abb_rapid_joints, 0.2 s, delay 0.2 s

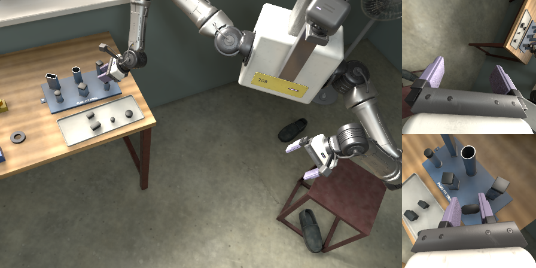R joints 48 121 -101 127 16 -58 -48, 138 -692 97, 14 -73 -67, -98 -19 0, 37. L joints 72 38 -49 126 89 -88 -125, 427 83 318, 17 -54 -83, -51 -77 39, 94. Torso joints 323. Camera 968 -264 1175, -53 2 -85, -22 96 16
T_ROB_R: MoveAbsJ [47.7,121.3,-101.1,127.0,15.9,-58.2,-48.1], vmax, fine, tool0;
T_ROB_R: g_MoveTo 37.2;
T_ROB_L: MoveAbsJ [72.4,38.0,-49.3,126.0,89.2,-88.3,-125.2], vmax, fine, tool0;
T_ROB_L: g_MoveTo 94.0;
Set_torso [322.8];

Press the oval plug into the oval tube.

T_ROB_R: MoveAbsJ [48.0,119.2,-102.9,125.8,14.2,-58.7,-46.2], vmax, fine, tool0;
T_ROB_R: g_MoveTo 27.5;
